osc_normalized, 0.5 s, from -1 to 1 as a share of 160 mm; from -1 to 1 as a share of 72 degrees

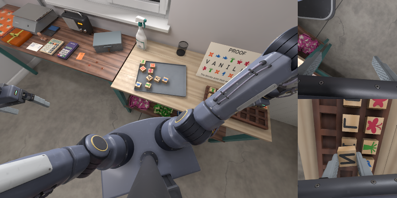R 126 -652 85, 0 0 -100, 89 -45 0, 36. L 289 411 295, 0 0 -100, 0 100 0, 110. Base. Head -14 66. Camera 29 -16 709, 40 -10 -91, -25 -97 0

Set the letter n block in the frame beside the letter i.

[-0.122, -0.188, -0.081, 0.001, 0.001, -0.100, 0.47, -0.001, -0.002, 0.001, 0.000, 0.000, 0.000, -1.00, 0.000, 0.000, 0.000, 0.000, 0.000]
